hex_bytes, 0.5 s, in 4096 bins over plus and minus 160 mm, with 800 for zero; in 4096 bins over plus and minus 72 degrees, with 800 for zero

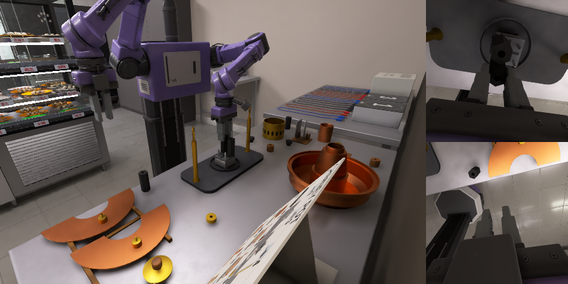R -312 184 595, 0 100 -1, -70 0 -72, 18. L 38 332 780, 1 100 0, -69 0 -72, 25. Base. Camera 455, -1 41 91, 100 2 0

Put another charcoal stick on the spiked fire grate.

800800800800800800CE180380381A800800800FEF800800800
